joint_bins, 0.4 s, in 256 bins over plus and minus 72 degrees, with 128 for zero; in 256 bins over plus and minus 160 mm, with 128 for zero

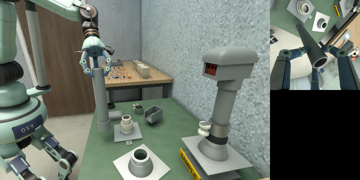R joints -23 7 99 -40 59 89, 497 74 307, 35 -38 -86, 59 -63 52, 40, tips 0 -28 145, 25 13 145, -24 14 145. Torso joints 150. Base. Camera 821 -310 418, -38 86 -35, 92 40 -2

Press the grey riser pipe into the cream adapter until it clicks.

125 135 104 139 132 97 45 128 128 128 128 128 128 127 128 129 128 128 128 128
